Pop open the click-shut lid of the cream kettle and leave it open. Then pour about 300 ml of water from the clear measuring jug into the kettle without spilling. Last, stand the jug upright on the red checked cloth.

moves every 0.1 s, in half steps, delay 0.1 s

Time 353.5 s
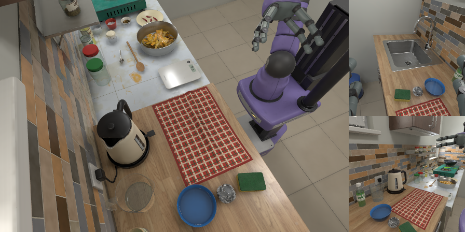C561 R573594350502527404401486494126t518426647i518574647m482574647r482426647e625606468

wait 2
R496500497502500504500
R492500493505502506500
R486500489510502511500
R480502486512502514500
R473502482516504519500
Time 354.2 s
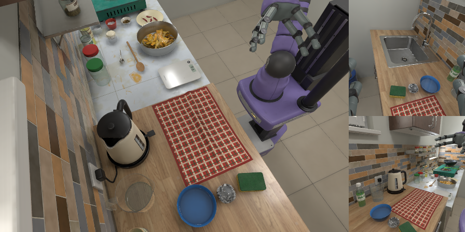C561 R570595349499531405402480494126t518426647i518574647m482574647r482426647e625603466

R468502476520504523500
R462502472524504526500
R453504472527504527500
R449506469530504530500e497454430
R445508465532502533500e495452422
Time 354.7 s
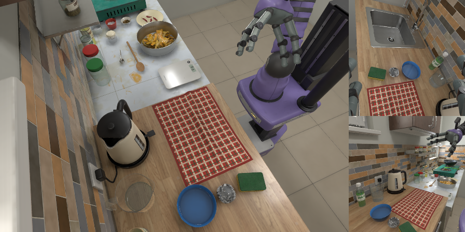C561 R558597341484552416411456490126t518426647i518574647m482574647r482426647e623590449

R437510462536500533500
R431512463539500534500
R425514461542500535500
R423516460545498533500
R418518460547496533500
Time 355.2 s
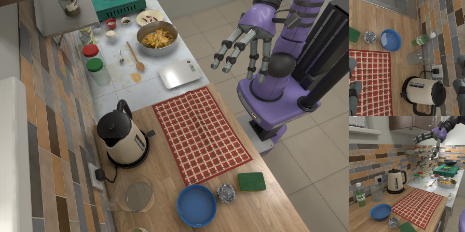C561 R540600332467570437427439471126t518426647i518574647m482574647r482426647e619581430

R414520462547496533500
R413522463546496531500
R411526463547494528500
R411530463548492525500
R412532465547492524500
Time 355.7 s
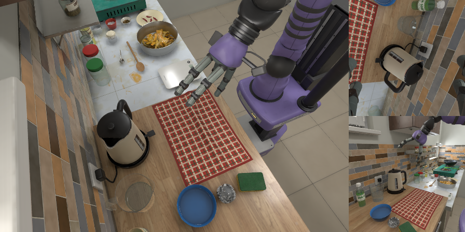C561 R515607322448580469447441439126t518426647i518574647m482574647r482426647e607576401

R414534469545494520500e442520408
R415536472545494518500
R418538478541494516500
R426538476540492514500
R430538481537494513500e445538438
